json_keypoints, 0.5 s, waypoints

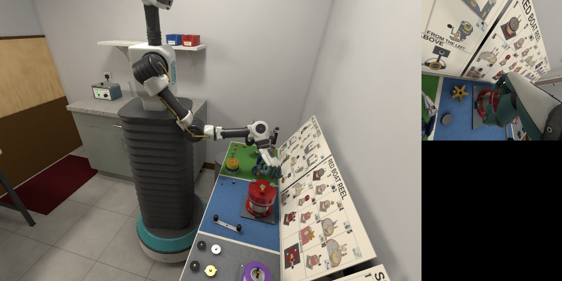R 547 -300 110, -19 -19 -96, 71 -71 0, 19, tips 16 23 106, 17 70 108, 6 43 74, -10 41 66, -21 39 60. Base. Camera 334 -1015 712, -6 86 -51, 100 8 2
{"arm": {"points": [569.7, -277.3, 225.3, 533.2, -286.0, 109.7, 560.8, -313.5, 109.6], "thumb": [16.4, 22.8, 106.3], "index": [16.8, 70.4, 107.6], "middle": [6.1, 43.2, 74.3], "ring": [-9.9, 40.7, 66.0], "little": [-21.2, 39.2, 59.8]}, "base": [0.0, 0.0, 0.000]}

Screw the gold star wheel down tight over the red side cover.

{"arm": {"points": [578.2, -276.5, 150.2, 562.0, -263.9, 30.4, 583.6, -295.7, 30.3], "thumb": [16.5, 23.7, 106.7], "index": [16.4, 70.2, 107.4], "middle": [6.1, 43.3, 74.7], "ring": [-9.9, 39.7, 66.1], "little": [-21.3, 39.2, 60.4]}}
